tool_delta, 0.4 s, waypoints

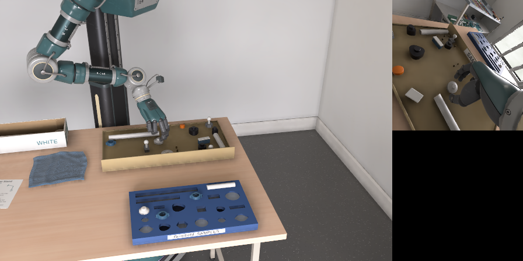R -143 821 1418, 1 100 1, 65 0 -76, 43, tips 15 17 125, 24 76 125, 7 76 125, -10 40 66, -22 39 60. Base. Camera 1600, 0 49 87, 100 0 0

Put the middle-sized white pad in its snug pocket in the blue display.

R499500518500500501499t500501499i500500500m500500500r500500500l500500500 B500500500
